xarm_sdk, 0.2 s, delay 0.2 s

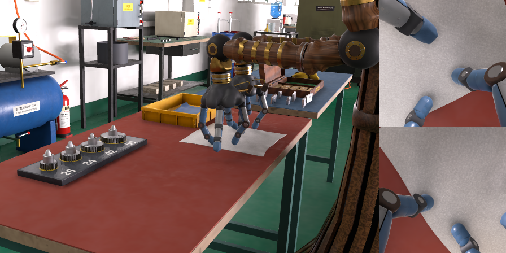R 356 -117 22, -10 -3 -99, 97 22 -11, 44, tips 0 -31 179, 143 0 161, -1 33 179, -143 0 160. L 354 100 22, -10 -3 -99, -97 -21 11, 44, tips 0 30 179, 146 0 157, 1 -33 179, -146 0 158. Base. Camera -105 1399 424, 39 -88 -26, -91 -42 4
right.set_servo_cartesian([355.9, -117.0, 21.8, -173.8, 0.1, 102.6])
right.set_gripper_position(192)
right.move_thumb(0.0, -30.7, 178.8)
right.move_index(142.5, 0.1, 160.7)
right.move_middle(-1.0, 33.0, 178.9)
right.move_ring(-143.4, 0.3, 159.9)
left.set_servo_cartesian([354.5, 99.8, 22.2, 173.9, -0.2, -77.5])
left.set_gripper_position(192)
left.move_thumb(0.0, 30.3, 179.2)
left.move_index(146.0, 0.0, 157.2)
left.move_middle(1.2, -33.4, 179.2)
left.move_ring(-145.7, -0.1, 157.9)
base.move(0.0, 0.0, 0.0)

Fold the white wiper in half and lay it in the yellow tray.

right.set_servo_cartesian([322.0, -117.5, 18.6, -173.2, 0.1, 102.7])
right.set_gripper_position(133)
right.move_thumb(0.0, -30.9, 178.5)
right.move_index(146.8, 0.1, 156.5)
right.move_middle(0.1, 30.3, 178.9)
right.move_ring(-146.8, 0.3, 156.7)
left.set_servo_cartesian([320.2, 99.4, 19.0, 173.3, -0.1, -77.5])
left.set_gripper_position(131)
left.move_thumb(0.0, 30.4, 179.3)
left.move_index(145.5, 0.0, 157.3)
left.move_middle(-0.8, -28.7, 178.4)
left.move_ring(-145.9, -0.1, 157.7)
base.move(0.1, 0.0, 0.0)
